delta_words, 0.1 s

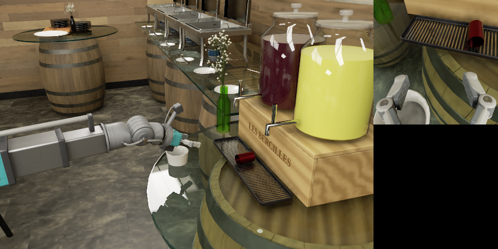R 5 485 975, 76 43 49, 55 0 -84, 60. Camera 574, -1 40 92, 100 3 0

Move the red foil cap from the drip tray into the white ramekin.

R right 52 down 6 near 13 tipnear 1 cw 2 tipleft 2 close 1
